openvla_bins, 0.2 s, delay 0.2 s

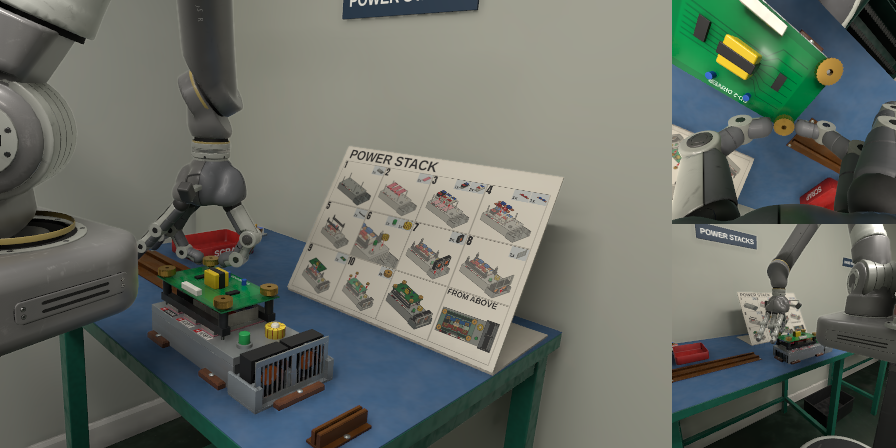R -209 65 899, -6 97 24, -97 -11 21, 27, tips 0 -27 157, 30 123 159, 0 24 160, -30 124 157. Base. Camera 391, 6 -97 -24

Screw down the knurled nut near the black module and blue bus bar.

129 128 128 128 124 127 32 128 128 129 128 130 127 128 127 129 128 130 128 128 128 128
